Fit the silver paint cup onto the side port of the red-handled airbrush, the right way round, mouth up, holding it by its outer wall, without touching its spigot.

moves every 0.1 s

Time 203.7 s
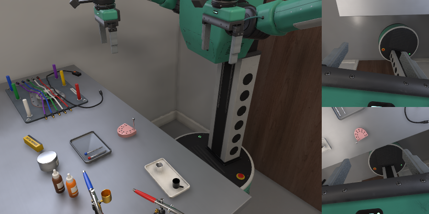C532 R456574471500600500453500588110e443525564 L540563423500600500453500588110e632520411

R501499502 L501499502500500500497
L498502500500504500500
L494508498500510500492
R500499501 L487519494500521500500
L479531490500533500492
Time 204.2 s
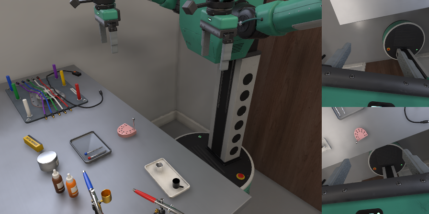C532 R456574471500600500453500588110e443525564 L536569421500600501474499597091e629521409

L473538487500541500500
L472540486499544501492
L472540487499545501500
L473539487500545501492
L472539487500545501500
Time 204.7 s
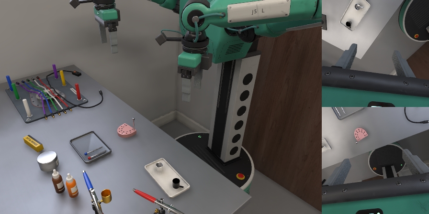C532 R456574471500600500453500588110e443525564 L521590413500600501551499586075e614521403

L472539486499544501492
L472540487499544501500
L472540487500544501492
L473541487500545501500
L475542488500544501493
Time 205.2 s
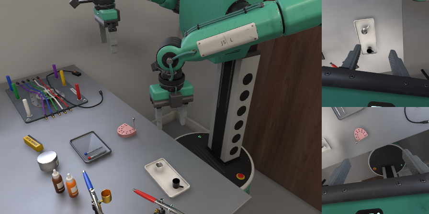C532 R456574471500600500453500588110e443525564 L506612405500600501598500522052e594523399

L479544490499543501500
L483545492499539501500
L488544495500531501500
L493539498500521501500e472509499
L497528500499511501500e478502501
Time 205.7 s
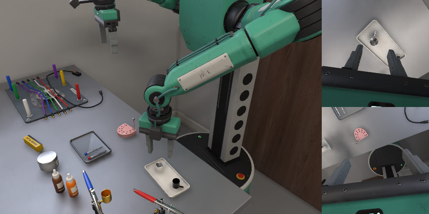C532 R456574471500600500453500588110e443525564 L499633401500600501595500469052e578529396

L499517501499504501497e485502501
L501508501
L501503501
L501499501500500500500
hold
hold
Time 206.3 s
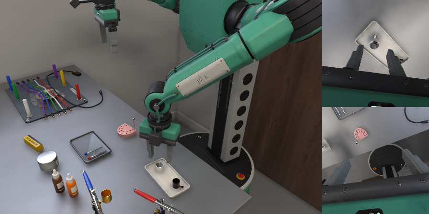C532 R456574471500600500453500588110e443525564 L499638401500600500594500466049e575530396

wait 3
L501498502
hold
L501498502
hold
hold
L499505502500500500484
L498512502500499500500
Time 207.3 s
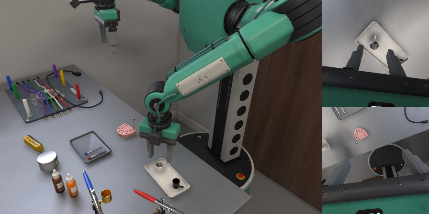C532 R456574471500600500453500588110e443525564 L499639402500600500594500466046e574530396

L498516502e483502502
L499515502e480497504
L500515502e483500503
L500514502
L501512501
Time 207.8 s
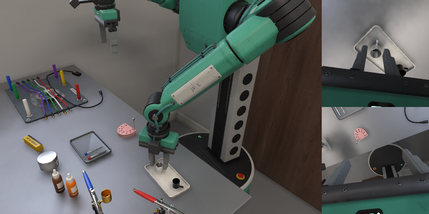C532 R456574471500600500453500588110e443525564 L498648402500600500594500467033e567531397

L501507501
L501503501
hold
hold
L500498501500500500467
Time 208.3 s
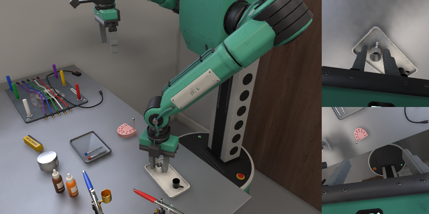C532 R456574471500600500453500588110e443525564 L498650402500600500594500467033e566532397

hold
hold
L501499502
hold
hold
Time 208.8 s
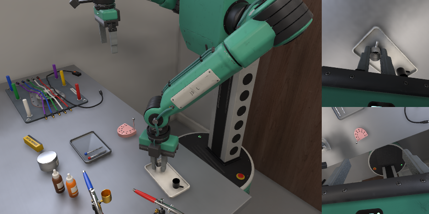C532 R456574471500600500453500588110e443525564 L498650402500600500594500467021e566532397

hold
L500493501
L500487501500499500500
L500479501500493500500
L501473500500485500500
L502471498499471500500
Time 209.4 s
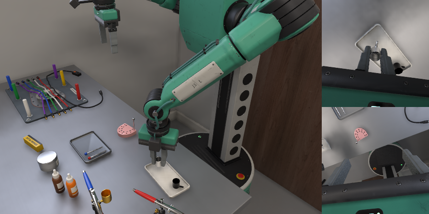C532 R456574471500600500453500588110e443525564 L498644402500600501596501473021e569528398

L503472495499459500500
L506477488500454500500e507484505
L509483482500453500500
L511490478500452500500
L512494476500452500500
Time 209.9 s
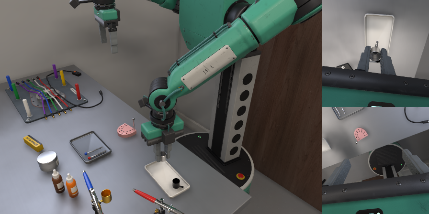C532 R456574471500600500453500588110e443525564 L502632395499600500584500555021e575521400

L512496475500452500500e501495502
L512497475499453499500
L512497475499453499500
L512497476499453500500
L512497476499453500500e497496502
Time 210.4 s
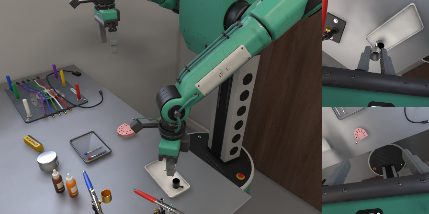C532 R456574471500600500453500588110e443525564 L507632382500600500520500598021e577518401

L512497475499452500500e494495503
L511497475500453500500e492497502
L509497476500454500500e491498502
L505498478499456500500
L502498480499460500500e494507498
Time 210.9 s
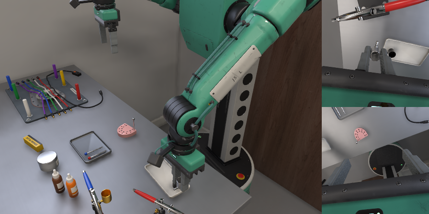C532 R456574471500600500453500588110e443525564 L513631367500600501432499574021e574515402

L498498485499471500500e496510496
L497499489499482501500e494509497
L497499493499492501500
L498498497500497500500
hold
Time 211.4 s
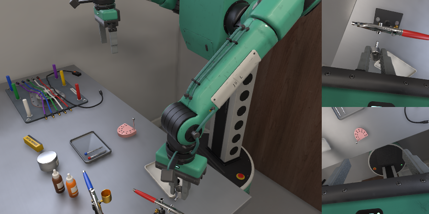C532 R456574471500600500453500588110e443525564 L511631362499600500413499550021e573518401

hold
L501499501
hold
hold
L499499499
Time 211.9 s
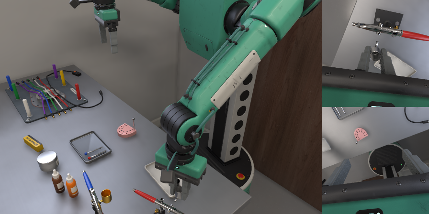C532 R456574471500600500453500588110e443525564 L511631361500600500413499549021e572518401

L499499497499500500500
L498499496499499500500
L498498496
L498498497
L499498498
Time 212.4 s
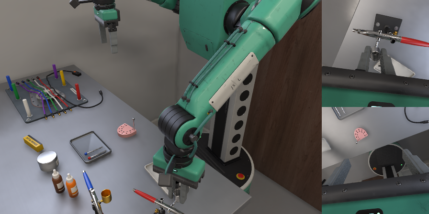C532 R456574471500600500453500588110e443525564 L510631359500600500412500548021e571520401

L499499499
L499499499
L499499499
L499498498
hold
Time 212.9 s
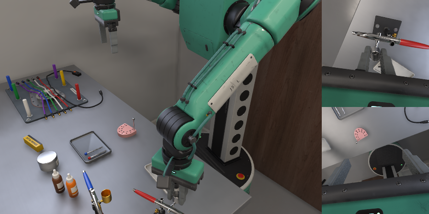C532 R456574471500600500453500588110e443525564 L509631358500600500413500548021e570521401

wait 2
L500498499
L499498497
L498498495
L497498494
L497498494
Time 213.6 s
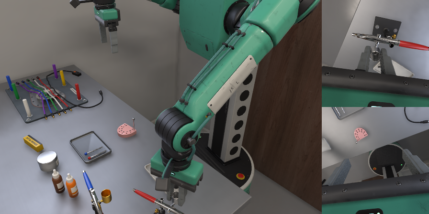C532 R456574471500600500453500588110e443525564 L509631357500600501413500549021e570522400

L497499494
hold
L500498499
hold
L501498500
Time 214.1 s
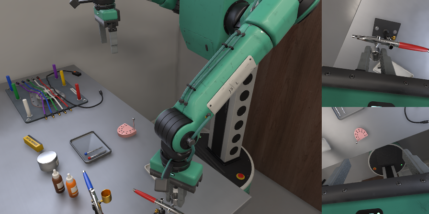C532 R456574471500600500453500588110e443525564 L508631356500600501413500548021e570522400

hold
hold
L501498501
L501498502
hold
hold
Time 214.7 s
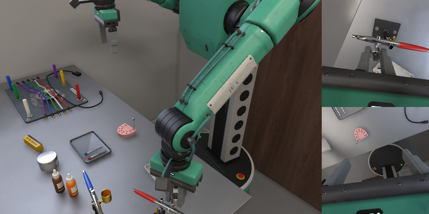C532 R456574471500600500453500588110e443525564 L508631356499600500413500549021e570521400

L502498502
hold
hold
L501498502
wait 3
L501498502500500500521
hold
hold
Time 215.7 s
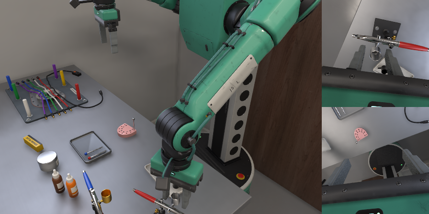C532 R456574471500600500453500588110e443525564 L509631356499600500413500549042e570521400

hold
L500496501
L501488503
L503476505500500500540
L505461508500500500540
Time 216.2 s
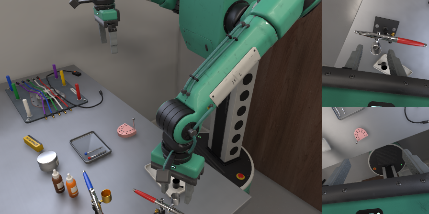C532 R456574471500600500453500588110e443525564 L509627357499600500413500549052e572518401

L508453513500500500540
L512452520500500500537e526476510
L513459524e527482508
L511470520e520487507
L507481513500500499500e510492505
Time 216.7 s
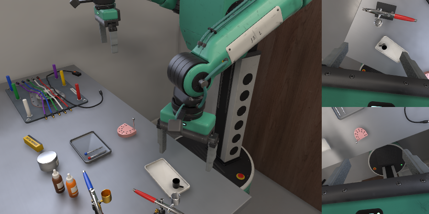C532 R456574471500600500453500588110e443525564 L514605366499600499413499549110e586507406

L503491507
hold
hold
L501499501
hold
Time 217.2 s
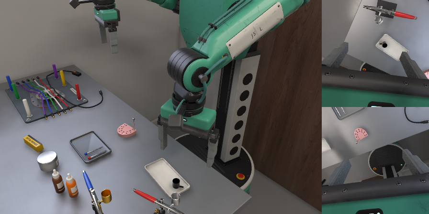C532 R456574471500600500453500588110e443525564 L515604367500600499413500549110e588506407

hold
hold
hold
hold
hold
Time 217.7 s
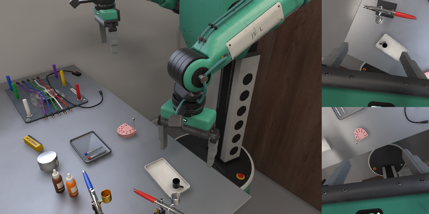C532 R456574471500600500453500588110e443525564 L515604367500600500413500549110e588506407

done
